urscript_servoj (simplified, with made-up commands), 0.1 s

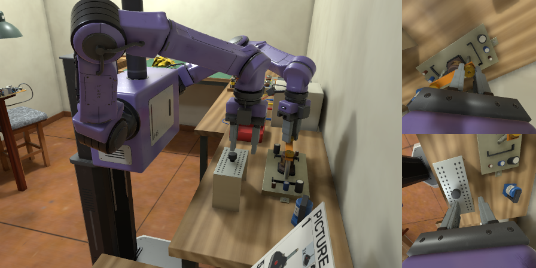R joints 165 26 35 113 -7 -85 159, 415 -150 982, 0 0 -100, 100 -3 0, 43. L joints 120 22 69 82 86 103 161, 536 73 929, 0 0 -100, 65 76 0, 24. Torso joints 608. Base. Camera 492 -858 1329, -24 88 -41, 96 27 1
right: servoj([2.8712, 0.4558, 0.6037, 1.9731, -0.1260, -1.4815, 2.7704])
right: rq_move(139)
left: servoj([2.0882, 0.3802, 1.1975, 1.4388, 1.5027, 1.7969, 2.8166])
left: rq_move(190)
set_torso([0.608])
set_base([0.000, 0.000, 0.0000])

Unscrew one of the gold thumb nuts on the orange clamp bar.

right: servoj([2.8695, 0.4556, 0.6033, 1.9732, -0.1274, -1.4797, 2.7699])
left: servoj([2.0933, 0.3759, 1.1978, 1.4276, 1.5050, 1.8071, 2.8047])
left: rq_move(150)
set_base([0.000, 0.000, 0.0001])
